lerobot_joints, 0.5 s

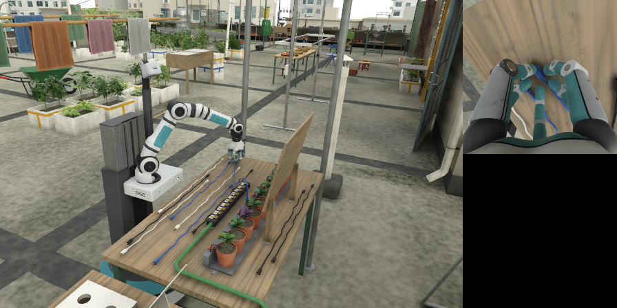R joints -50 26 90 9 59 117, 415 476 35, -5 15 -99, 31 -94 -16, 30, tips 0 -23 147, 22 -7 146, 14 19 146, -14 18 146, -22 -7 147. Torso joints 480. Base. Camera 1239 -1428 983, -38 83 -40, 91 42 3
{"j1.pos": -49.9, "j2.pos": 25.8, "j3.pos": 90.3, "j4.pos": 9.1, "j5.pos": 59.2, "j6.pos": 117.5, "grip.pos": 19, "thumb_x.pos": 0.0, "thumb_y.pos": -23.3, "thumb_z.pos": 146.8, "index_x.pos": 22.2, "index_y.pos": -6.9, "index_z.pos": 146.5, "middle_x.pos": 14.0, "middle_y.pos": 18.9, "middle_z.pos": 146.3, "ring_x.pos": -13.6, "ring_y.pos": 18.4, "ring_z.pos": 146.2, "little_x.pos": -22.0, "little_y.pos": -7.1, "little_z.pos": 146.6, "t1.pos": 480.2, "forward.pos": 0.0, "left.pos": 0.0, "turn_left.pos": 0.0}

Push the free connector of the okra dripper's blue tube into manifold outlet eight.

{"j1.pos": -50.2, "j2.pos": 27.4, "j3.pos": 91.0, "j4.pos": 9.5, "j5.pos": 56.9, "j6.pos": 117.3, "grip.pos": 20, "thumb_x.pos": 0.0, "thumb_y.pos": -23.1, "thumb_z.pos": 146.2, "index_x.pos": 22.3, "index_y.pos": -6.8, "index_z.pos": 146.1, "middle_x.pos": 14.2, "middle_y.pos": 19.3, "middle_z.pos": 146.5, "ring_x.pos": -14.3, "ring_y.pos": 18.5, "ring_z.pos": 146.2, "little_x.pos": -22.0, "little_y.pos": -7.7, "little_z.pos": 146.3, "t1.pos": 480.2, "forward.pos": 0.0, "left.pos": 0.0, "turn_left.pos": 0.0}
